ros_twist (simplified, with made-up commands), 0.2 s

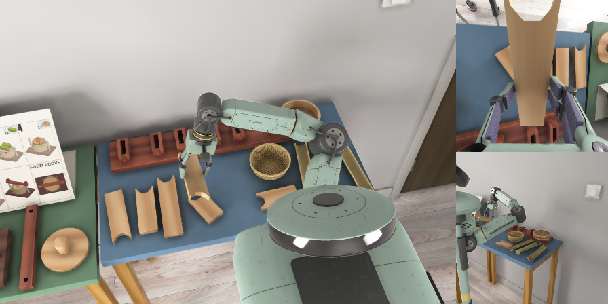R 583 242 163, -13 30 -95, 6 95 29, 61. Base. Camera -281 249 1341, 61 -8 -79, -19 -98 -5

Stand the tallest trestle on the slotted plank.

twist: {linear: {x: 0.063, y: 0.154, z: 0.039}, angular: {x: 0.04, y: 0.61, z: -0.59}}
gripper: {position: 0.051}
cmd_vel: {linear: {x: 0.000, y: 0.000}, angular: {z: 0.00}}
